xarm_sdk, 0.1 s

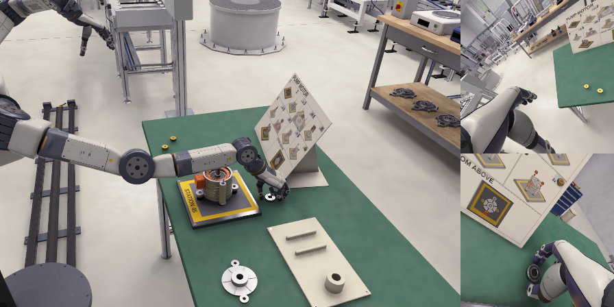R 687 -634 875, 1 0 -100, 76 -65 1, 44, tips 15 17 124, 23 76 125, 7 76 125, -10 41 66, -22 39 60. L 496 86 1226, 0 0 -100, -100 0 0, 96, tips 15 12 123, 21 -106 124, 4 -106 125, -13 -107 122, -28 -104 102. Camera -127 -1220 1714, 60 58 -56, 71 -70 4
right.set_servo_cartesian([687.4, -633.7, 874.7, 179.7, -0.1, 49.6])
right.set_gripper_position(387)
right.move_thumb(15.1, 17.4, 124.2)
right.move_index(23.4, 75.8, 125.5)
right.move_middle(6.7, 76.4, 124.8)
right.move_ring(-9.7, 40.6, 66.0)
right.move_little(-21.5, 38.9, 59.6)
left.set_servo_cartesian([495.6, 85.6, 1225.6, 180.0, 0.0, -89.9])
left.set_gripper_position(850)
left.move_thumb(15.1, 12.0, 123.1)
left.move_index(21.1, -105.7, 124.2)
left.move_middle(4.0, -106.2, 125.3)
left.move_ring(-12.5, -106.9, 121.5)
left.move_little(-28.1, -104.4, 102.2)

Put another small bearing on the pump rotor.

right.set_servo_cartesian([687.3, -633.6, 874.8, 179.7, -0.1, 49.6])
right.set_gripper_position(245)
right.move_thumb(15.1, 29.4, 124.2)
right.move_index(23.4, 63.8, 125.5)
right.move_middle(6.7, 65.4, 125.8)
right.move_ring(-9.7, 40.8, 66.1)
right.move_little(-21.0, 39.0, 60.1)
